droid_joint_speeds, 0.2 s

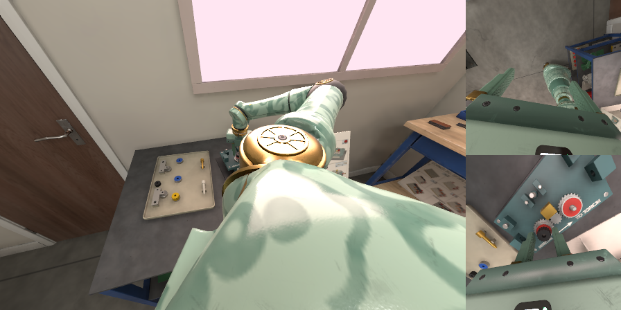R joints 91 115 -111 101 -116 77 -131, 187 -625 103, 0 0 -100, -99 -11 0, 35. L joints 134 52 -111 88 158 -126 79, 466 334 424, 1 0 -100, 0 -100 0, 110. Torso joints 404. Base. Head -74 42. Camera 67 -80 598, 20 -71 -67, -96 -27 0

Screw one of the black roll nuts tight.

[0.00, 0.01, 0.01, 0.00, 0.00, 0.00, 0.01, 1.00, 0.00, 0.00, 0.00, 0.00, 0.00, 0.00, 0.00, 0.00, 0.000, 0.000, 0.000, 0.00, 0.00, 0.00]
